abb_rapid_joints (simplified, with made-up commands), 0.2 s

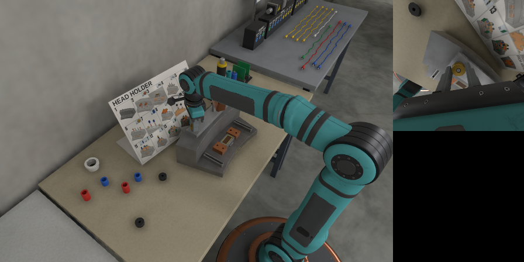R joints -25 -7 109 0 78 117, 537 219 160, 0 0 -100, 100 -4 0, 31. Base. Camera -211 488 949, 65 -24 -72, -35 -94 1
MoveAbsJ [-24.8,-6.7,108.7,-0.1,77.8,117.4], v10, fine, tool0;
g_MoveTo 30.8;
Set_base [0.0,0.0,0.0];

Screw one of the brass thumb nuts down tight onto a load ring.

MoveAbsJ [-24.8,-6.7,108.7,-0.1,77.9,118.6], v10, fine, tool0;
g_MoveTo 1.1;
Set_base [0.1,0.0,0.0];
